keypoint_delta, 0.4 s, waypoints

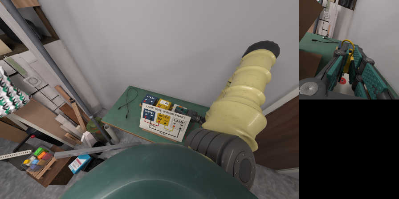R 229 681 481, -85 2 53, 53 -1 85, 12. Base. Head -34 49. Camera 815, 0 75 66, 100 0 0

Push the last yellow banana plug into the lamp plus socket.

R498499499506502510494502490 B500500500 E501500
